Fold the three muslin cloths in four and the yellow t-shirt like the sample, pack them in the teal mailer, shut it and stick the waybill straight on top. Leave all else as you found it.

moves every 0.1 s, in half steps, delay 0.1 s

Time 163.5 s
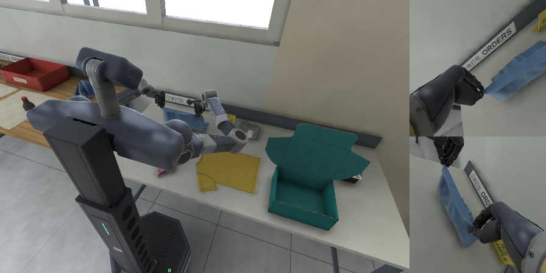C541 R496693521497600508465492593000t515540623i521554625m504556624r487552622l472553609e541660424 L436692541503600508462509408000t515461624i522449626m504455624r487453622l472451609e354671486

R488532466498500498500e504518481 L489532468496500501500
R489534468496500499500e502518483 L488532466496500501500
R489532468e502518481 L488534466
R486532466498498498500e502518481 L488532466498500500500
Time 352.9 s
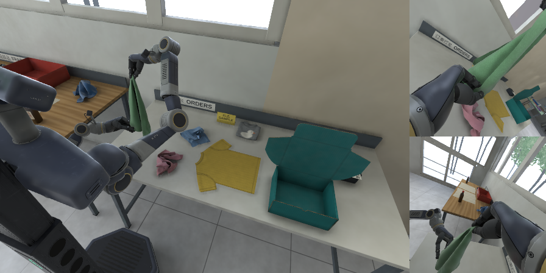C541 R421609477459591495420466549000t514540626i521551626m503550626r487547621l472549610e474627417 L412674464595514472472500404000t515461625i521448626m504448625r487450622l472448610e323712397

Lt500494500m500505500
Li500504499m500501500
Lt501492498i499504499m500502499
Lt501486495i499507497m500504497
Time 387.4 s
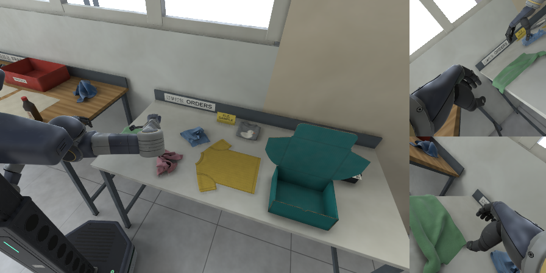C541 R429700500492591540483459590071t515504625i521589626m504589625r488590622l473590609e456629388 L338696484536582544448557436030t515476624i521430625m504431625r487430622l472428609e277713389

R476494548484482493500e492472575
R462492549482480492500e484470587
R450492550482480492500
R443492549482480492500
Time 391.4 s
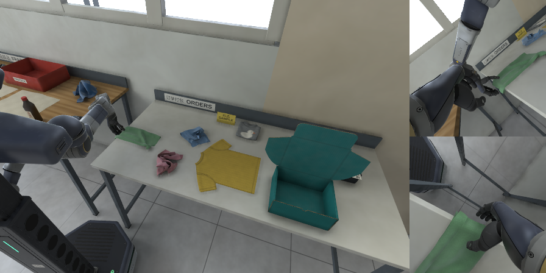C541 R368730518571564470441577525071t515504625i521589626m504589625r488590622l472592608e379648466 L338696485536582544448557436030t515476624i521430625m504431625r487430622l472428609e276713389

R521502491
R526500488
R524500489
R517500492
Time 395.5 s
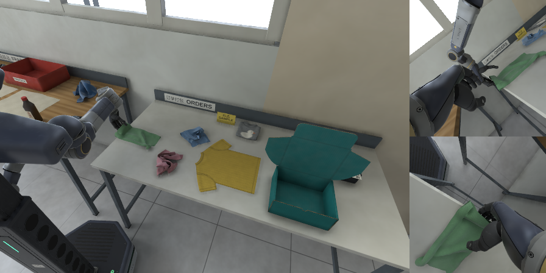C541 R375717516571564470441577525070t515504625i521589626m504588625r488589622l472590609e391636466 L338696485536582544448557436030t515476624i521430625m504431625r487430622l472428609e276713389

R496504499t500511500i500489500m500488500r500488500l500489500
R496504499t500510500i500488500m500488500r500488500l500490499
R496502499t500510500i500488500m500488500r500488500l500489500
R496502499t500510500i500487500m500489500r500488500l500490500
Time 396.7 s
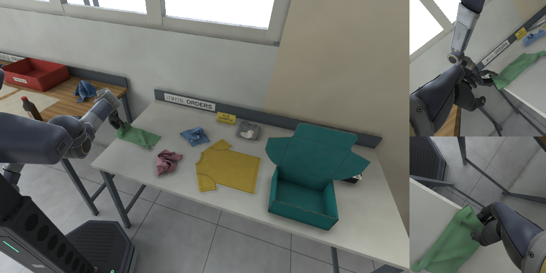C541 R373720517571564470441577525017t515531623i521562625m504563625r488560622l472562609e388638466 L338696485536582544448557436030t515476624i521430625m504431625r487430622l472428609e276713389

R496504499t501507499i500496499m500497500
R496504499t500498501i500502500m500501500r500504500l500504500
R498502498i500504501
R498502498
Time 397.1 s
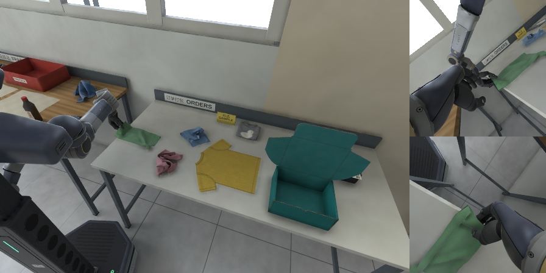C541 R372721517571564470441577525011t516535623i521560624m504562625r488560622l472562609e387640466 L338696485536582544448557436030t515476624i521430625m504431625r487430622l472428609e276713389

R498504498
R498502498
hold
R500498498
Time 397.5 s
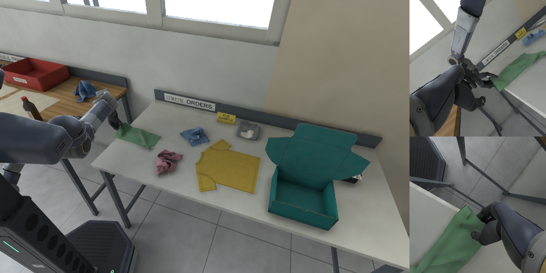C541 R371722518571564470441577525018t515530624i521563625m504563625r488564622l472565609e386640466 L338696485536582544448557436030t515476624i521430625m504431625r487430622l472428609e276713389

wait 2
R500500498t500505500i500496500m500496500r500494500l501494500
R498500498
R498500498t500505500i500496500m500496500r500494500l500494500
R498502498t500505500i500495500m500496500r500494500l500494500
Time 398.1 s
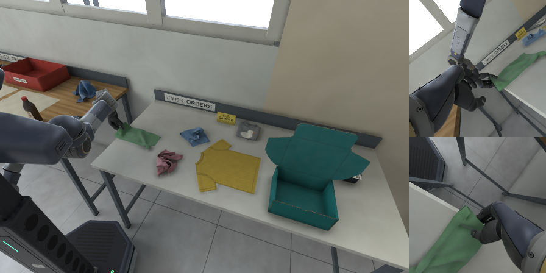C541 R371722518571564470441577525010t515535624i521559625m504560625r488558622l473560609e385641466 L338696485536582544448557436030t515476624i521430625m504431625r487430622l472428609e276713389

Rt500504500m500496500r500494500l500494500
Rt500504500i500495500m500496500r500494500l500494500
Rt500505500i500495500m500496500r500494499l500494500
Rt500505500i500495500m500496500r500494499l500495500
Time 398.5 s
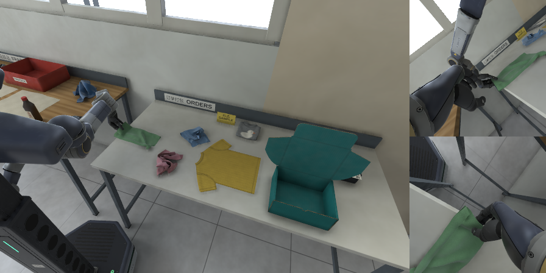C541 R371722518571564470441577525002t515539624i521555625m504555625r487552622l472554610e385641466 L338696485536582544448557436030t515476624i521430625m504431625r487430622l472428609e276713389

Rt500506500i500494500m500496500
Rt500507500i500493499m500495500r500498500
Rt500503499m500494499
Ri499493498m500493499
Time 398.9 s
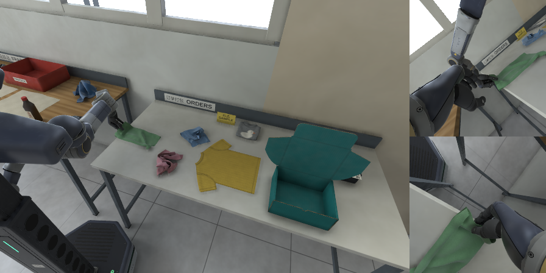C541 R371722518571564470441577525000t515538627i522552626m504553627r487547621l472549610e385641466 L338696485536582544448557436030t515476624i521430625m504431625r487430622l472428609e276713389

Rt500511497i499493498m500496498
Rt501517495i499492497m500496498
Rt501519495i499492497
Rm501495498
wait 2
R500492498501500504500
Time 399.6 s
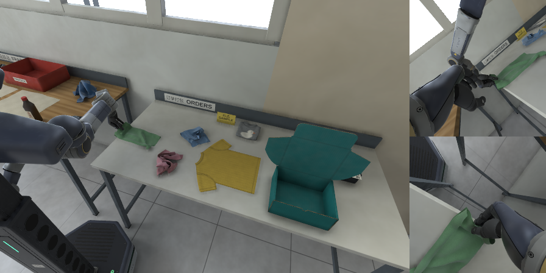C541 R371722518571564470441577525000t515538626i522551626m504552627r487547621l472549610e385641466 L338696485536582544448557436030t515476624i521430625m504431625r487430622l472428609e276713389

R501484496504500507500
R505474495506500511500
R507468494507502515500
R509464494506502519500
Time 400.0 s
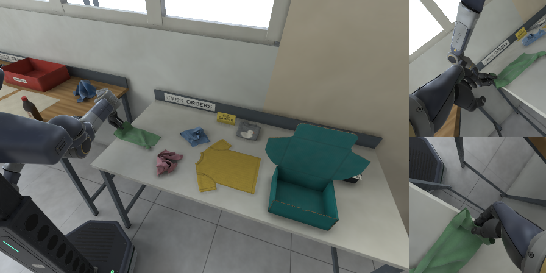C541 R371720518567568472437573527000t515538626i522551626m504552627r487547621l472549610e390637466 L338696485536582544448557436030t515476624i521430625m504431625r487430622l472428609e276713389

R513460493509500523500
R517460492509500523500
R518462490509500523500
R518464490509500523500
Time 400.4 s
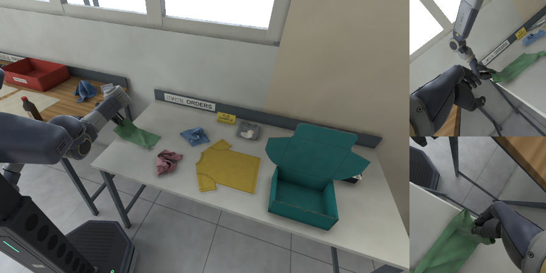C541 R373712517556580476427560532000t515538626i522551626m504552627r487547621l472549610e405630462 L338696485536582544448557436030t515476624i521430625m504431625r487430622l472428609e276713389

R522464489509500523500
R526466488509500523500
R530468487509500523500
R534470486509500523500
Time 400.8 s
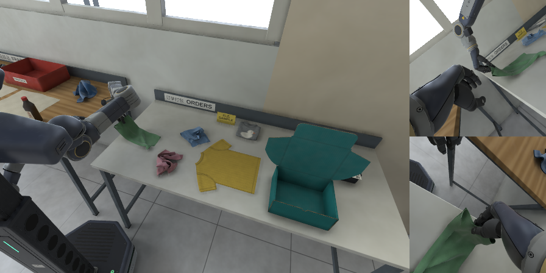C541 R378705515541589483418545535000t515538626i522551626m504551627r487547621l472549610e419625455 L338696485536582544448557436030t515476624i521430625m504431625r487430622l472428609e276713389

R536472486509500523500
R536478486509500523500
R535484484509500523500
R537486484509500523500
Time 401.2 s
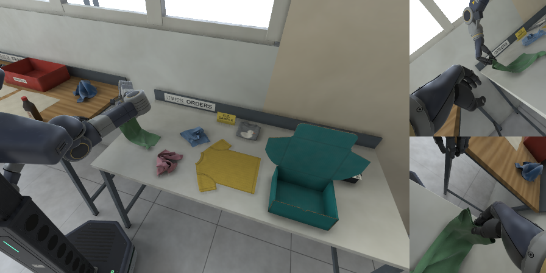C541 R386699512523597491411525538000t515538626i522551626m504551627r487547621l472549610e436627442 L338696484536582544448557436030t515476624i521430625m504431625r487430622l472428609e276713389

R537488484509500523500
R536490486509500521500
R536492486509500521500
R537494484509500523500
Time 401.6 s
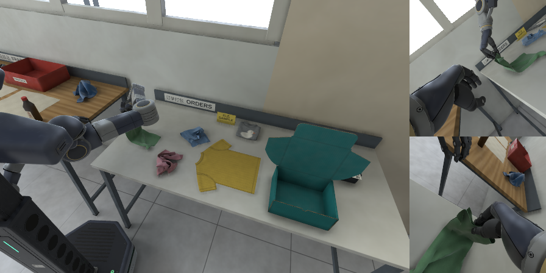C541 R393697510507600498408507539000t515538626i522551626m504551627r487547621l472549610e445633432 L338696484536582544448557436030t515476624i521430625m504431625r487430622l472428609e276713389

R537496484509500523500
R537500484509500523500
R539504483509502523500
R542506485509502523500
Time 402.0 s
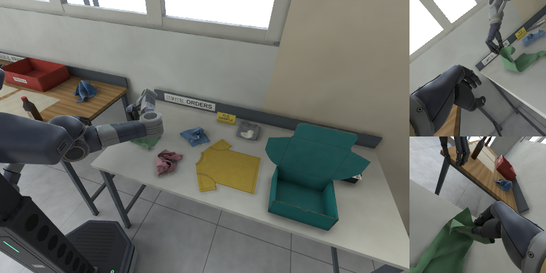C541 R400696507491600504408490539000t515538626i522551626m504551627r487547621l472549610e449639424 L338696484536582544448557436030t515476624i521430625m504431625r487430622l472428609e276713389

R541510483509502521500
R539514483509502521500
R539516483509500523500
R537518484509500523500
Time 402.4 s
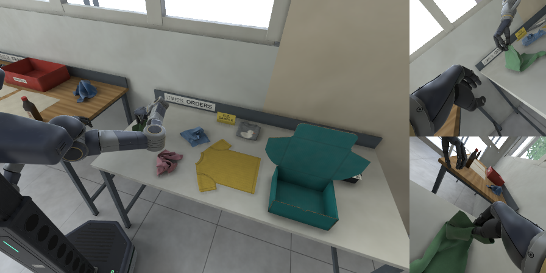C541 R410699504473595513413470539000t515538626i522551626m504551627r487547621l472549610e452653413 L338696484536582544448557436030t515476624i521430625m504431625r487430622l472428609e276713389

R535520484511502520500
R537526484511502520500
R537530484509502521500
R536534486509502521500
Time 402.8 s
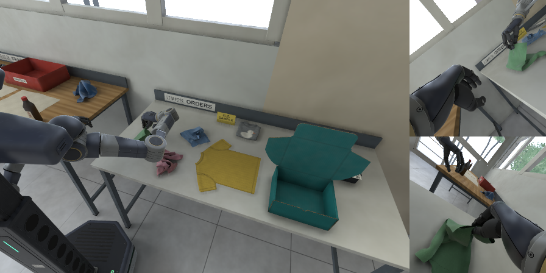C541 R418704501458588520420453537000t515538626i522551626m504551627r487547621l472549610e450663409 L338696484536582544448557436030t515476624i521430625m504431625r487430622l472428609e276713389

R532538487509500521500
R528538488508500519500
R526538486508500519500
R522536489508500517500
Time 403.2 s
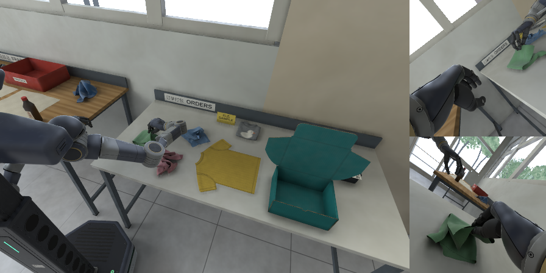C541 R424711499446580526427440534000t515538626i522551626m504551627r487547621l472549610e447669411 L338696484536582544448557436030t515476624i521430625m504431625r487430622l472428609e276713389

R516534490507500515500
R511524494506500511500
R505516495504500507500
R501506496
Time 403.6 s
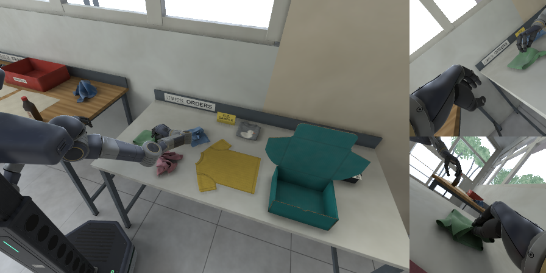C541 R428718497437572530435430530000t515538626i522551626m504551627r487547621l472549610e442674417 L338696484536582544448557436030t515476624i521430625m504431625r487430622l472428609e276713389

R499502496
hold
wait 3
R498496498
R496496499
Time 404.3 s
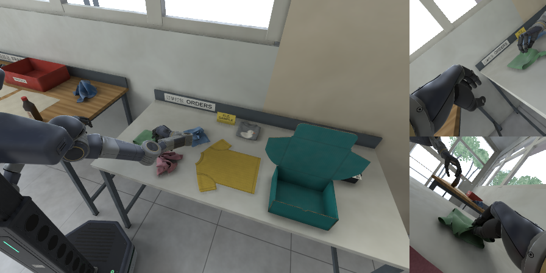C541 R429720497436571531436429530000t515538626i522551626m504551627r487547621l472549610e442674418 L338696484536582544448557436030t515476624i521430625m504431625r487430622l472428609e276713389

hold
hold
hold
R501500496
R503502495
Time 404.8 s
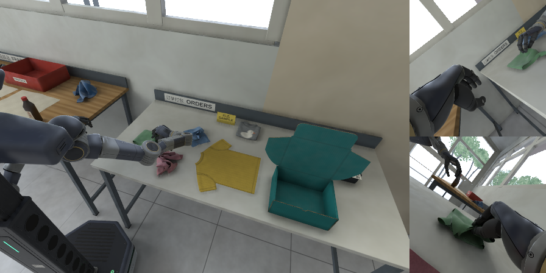C541 R429720497436571531436429530000t515538626i522551626m504551627r487547621l472549610e442674418 L338696484536582544448557436030t515476624i521430625m504431625r487430622l472428609e276713389

R505502493
R505502493
hold
hold
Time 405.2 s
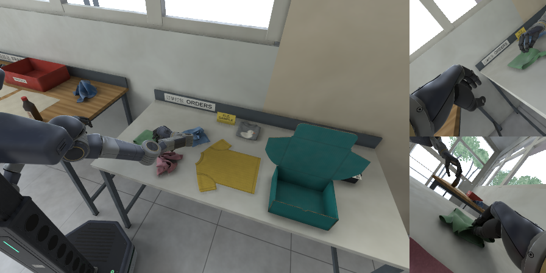C541 R430721496436571531436429530000t515538626i522551626m504551627r487547621l472549610e441674419 L338696484536582544448557436030t515476624i521430625m504431625r487430622l472428609e276713389

hold
Rt501515496i499494498m500497498r500502500l500501500
Rt500504498i499503500m500505499r500508501l499509501
Rt500492498i499514500m500511500r499520502l498517501
Rt500488498i499516499m500514499r500515500l500521500
Rt500486498i500516499m500511499r501509499l501514499
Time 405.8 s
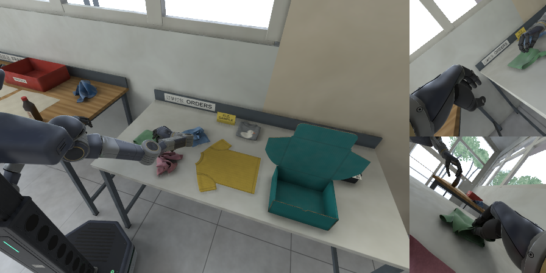C541 R430720496436571531436429530006t515536625i521556627m504558626r487560623l471561611e441674419 L338696484536582544448557436030t515476624i521430625m504431625r487430622l472428609e276713389

Rt500491499i500509499m500508499r501506499l502505499
Rm500504500l501501499
Rt500499500
hold
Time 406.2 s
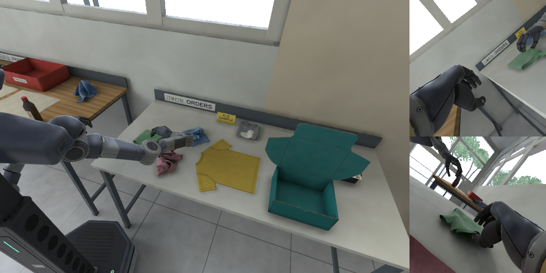C541 R430720496436571531436429530029t515525624i521569625m504568625r488568622l472570609e441674419 L338696484536582544448557436030t515476624i521430625m504431625r487430622l472428609e276713389

Rl500501500
R501496496
R508496492
R516492488
R519488484500502498500
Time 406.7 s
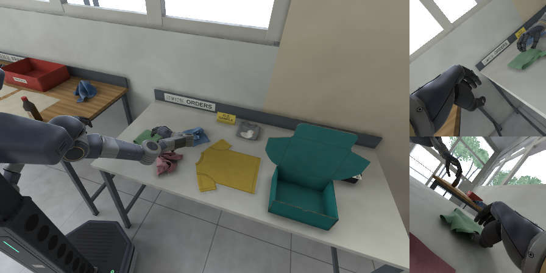C541 R431720495436571531436429530029t515525624i521569625m504568625r488569622l472571609e441674419 L338696484536582544448557436030t515476624i521430625m504431625r487430622l472428609e276713389

R520478479497506497500
R519466475497508495500
R514458472496512491500
R505456474493516487500
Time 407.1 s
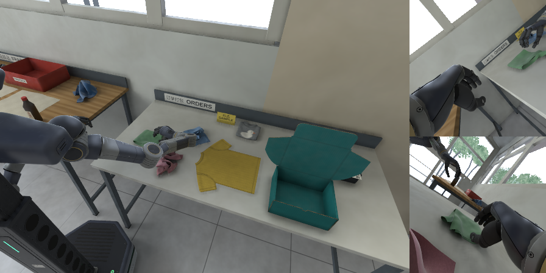C541 R436716491439573532435431534029t515525624i521569625m504568625r488569622l472571609e445672411 L338696484536582544448557436030t515476624i521430625m504431625r487430622l472428609e276713389

R495456477491520486500
R491454477489520486500
R491454475489520486500
R491454477491520486500
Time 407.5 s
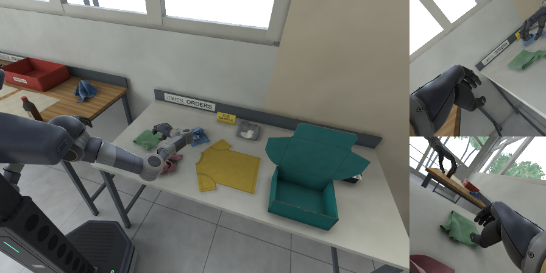C541 R436706486454582533434443549029t515525624i521569625m504568625r488569622l472571609e451667387 L338696484536582544448557436030t515476624i521430625m504431625r487430622l472428609e276713389

R489456478489520486500
R489458480486520485500
R490460484487520487500e511442459
R491460486487518487500e512436469
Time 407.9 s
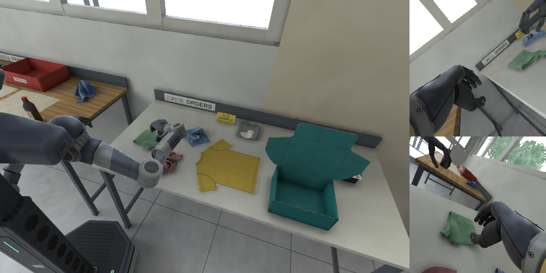C541 R435697482469590531437456564029t515525624i521569625m504568625r488569622l472571609e453657376 L338696484536582544448557436030t515476624i521430625m504431625r487430622l472428609e277713389

R491462486485518487500
R489464488485520487500
R492468490485518489500
R492474490488516490500
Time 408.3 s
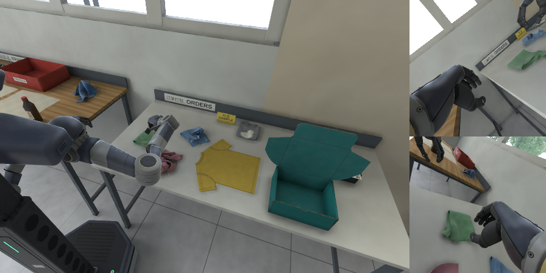C541 R434691479481595525443468576029t515525624i521569625m504568625r488569622l472571609e454646372 L338696484536582544448557436030t515476624i521430625m504431625r487430622l472428609e277713389

R494478491490512492500
R495484495492508493500
R497490497495506497500
hold
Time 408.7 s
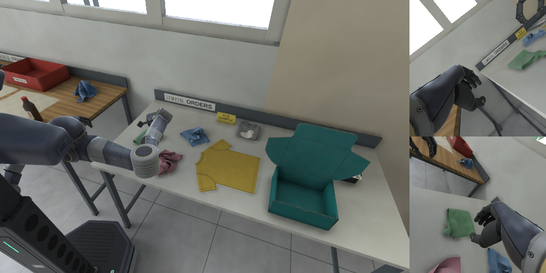C541 R433686477489598518450479584029t515525624i521569625m504568625r488569622l472571609e454633371 L338696484536582544448557436030t515476624i521430625m504431625r487430622l472428609e277713389

hold
R498498498
hold
B498498498
B492490490
